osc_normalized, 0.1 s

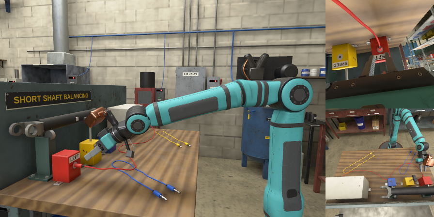R 767 165 99, 78 8 -62, -11 99 0, 29. Base. Camera 369 779 351, 21 -97 -11, -98 -21 2

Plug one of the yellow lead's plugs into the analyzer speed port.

[-0.059, -0.023, 0.025, -0.001, 0.001, 0.101, 0.47, 0.000, 0.000, 0.000]
